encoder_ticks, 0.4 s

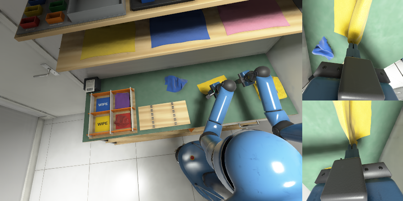R joints -3 9 96 3 -87 -102, 557 -180 111, 30 7 -95, 92 24 31, 2. L joints -31 10 95 -13 -92 -46, 504 21 111, 30 8 -95, -92 -25 -31, 2. Torso joints 744. Base. Camera 112 388 1044, 39 6 -92, -11 -99 -11
2018,2152,3142,2087,1052,892,2,1698,2162,3129,1902,1000,1524,2,744,0,0,2048

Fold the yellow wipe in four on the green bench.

2021,2114,3139,2070,1009,887,1,1678,2131,3117,1960,979,1551,0,744,0,0,2048
